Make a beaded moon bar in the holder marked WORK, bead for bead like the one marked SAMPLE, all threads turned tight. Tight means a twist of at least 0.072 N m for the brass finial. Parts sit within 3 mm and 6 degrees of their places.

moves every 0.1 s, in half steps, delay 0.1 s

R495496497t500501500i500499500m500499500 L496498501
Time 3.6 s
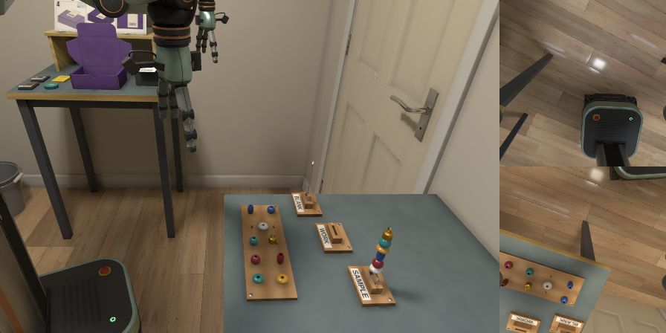C532 R470568391500600500455500589126t500425646i512574647m488574647e427496324 L464576565500600500545500411126t500575645i512426647m488426647e393530530

Rt500509500i500491500m500491500
R497498499t500512500i500488500m500488500
R499498498t500511499i500489499m500489499
Rt500508499i500490499m500490499
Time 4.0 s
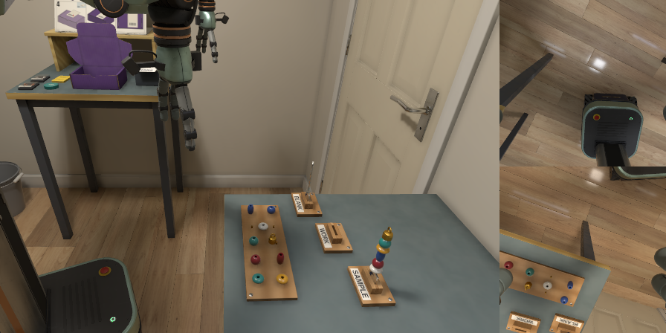C532 R470568391500600500455500589108t500437646i512562647m488562647e427499325 L464576565500600500545500411126t500575645i512426647m488426647e394530530

Rt500506500i500489500m500489500
Rt500506500i500488500m500488500
Rt500506500i500488500m500488500
Rt500507500i500488500m500488500
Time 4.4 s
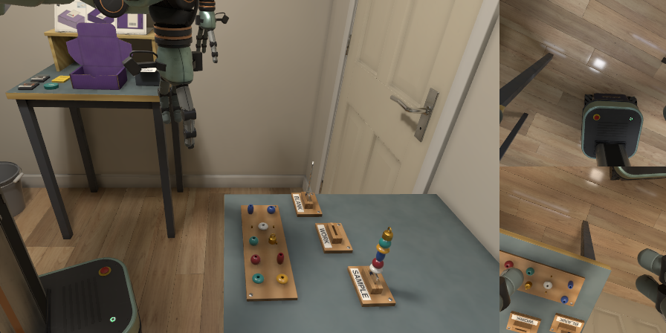C532 R470568391500600500455500589086t500445646i512548647m488548647e427499325 L464576565500600500545500411126t500575645i512426647m488426647e394530530

Rt500508500i500488500m500488500
Rt500509500i500488500m500488500 B502495500
Rt500509500i500488500m500488500 B506484501
R497498497t500509500i500488500m500488500 B512468503
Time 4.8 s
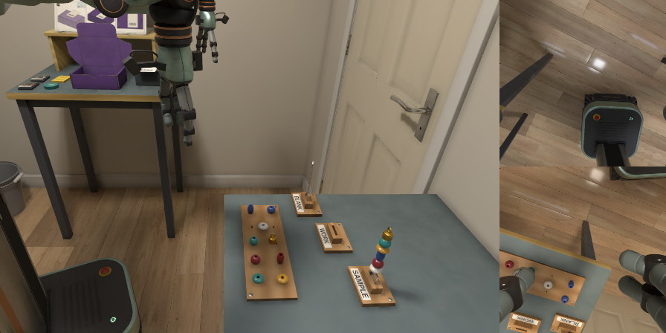C532 R471568390500600500455500589065t500453646i512535647m488535647e427499324 L464576565500600500545500411126t500575645i512426647m488426647e394530529

Rt500509500i500488500m500488500 B517456504
Rt500512500i500494500m500494500 B520448504
Rt500512500i500495500m500495500 B520448504
Rt500512500i500496500m500496500 B517455503
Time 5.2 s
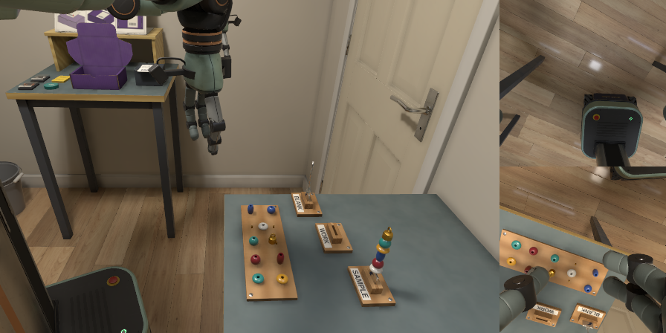C532 R487568378500600500454500589041t500466646i512524647m488524647e441500313 L478576553500600500546500411126t500575645i512426647m488426647e406530518

Rt500503500i500499500m500499500 B513466503
Rt500508498i500492498m500492498 B506483501
Rt500505500i500499500m500499500
hold
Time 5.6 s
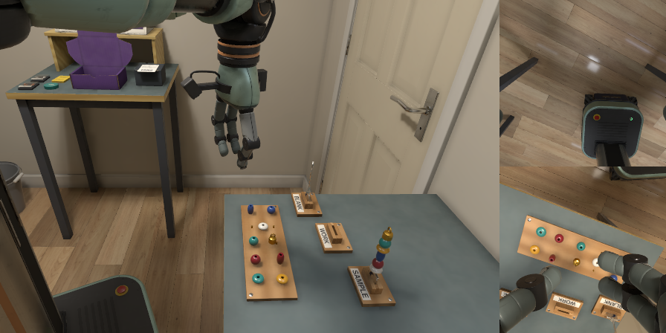C532 R497569369499600500453499588026t500476645i512518646m488518646e454500303 L488576544499600500547501411126t500575645i512426647m488426647e417530508

Rt500505498i500497499m500497499
Rt500501500i500501500m500501500
hold
hold
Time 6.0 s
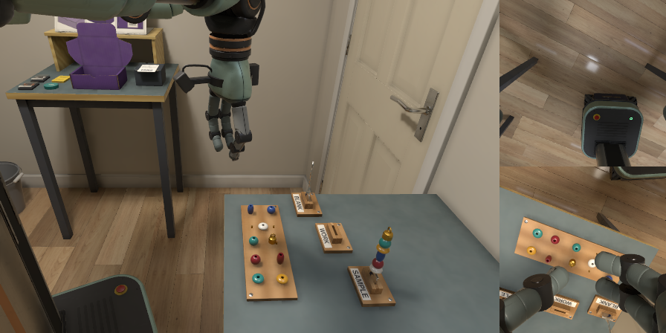C532 R495568371500600500453500588023t500479645i512519646m488519646e453500304 L486576545500600500547500412126t500575645i512426647m488426647e416530509

hold
hold
hold
hold
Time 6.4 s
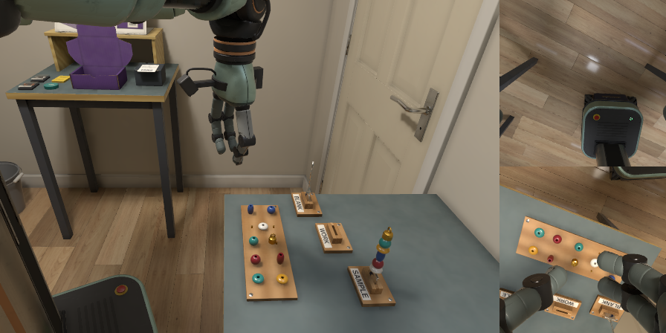C532 R496568370500600500453500588024t500479645i512520646m488520646e453500304 L486576545500600500547500411126t500575645i512426647m488426647e417530508

hold
R503498495500502500500
R509498495501508497500
R520498496502514493500
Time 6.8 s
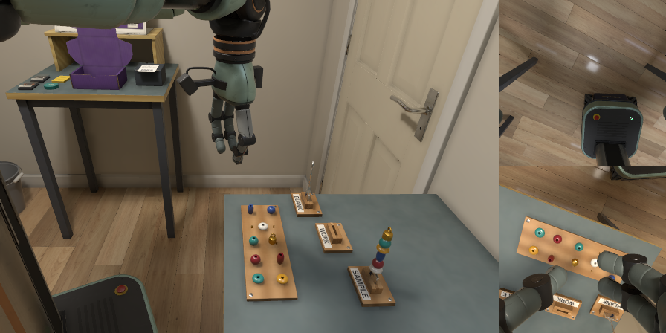C532 R496568370500600500454500589024t500479645i512520646m488520646e453501304 L486576545500600500547500412126t500575645i512426647m488426647e417530508

R530498495503520491500
R541498496505528488500
R550498493505534488500
R558502491507540487500
